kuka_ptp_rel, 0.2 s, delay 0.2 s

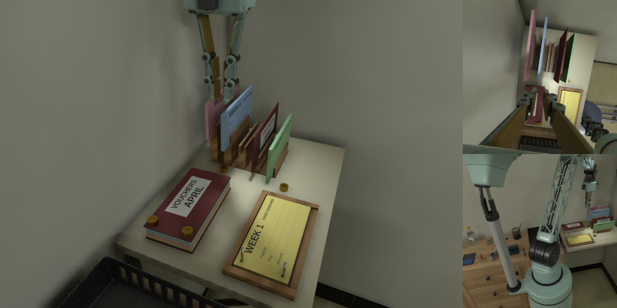R joints 37 39 90 0 52 52, 691 -505 250, -1 1 -100, -100 -1 1, 18. Torso joints 143. Camera 423 61 510, 33 -76 -57, -92 -40 1

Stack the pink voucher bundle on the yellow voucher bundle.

PTP_REL {A1 1.08, A2 3.35, A3 -6.35, A4 0.00, A5 2.98, A6 -1.08}
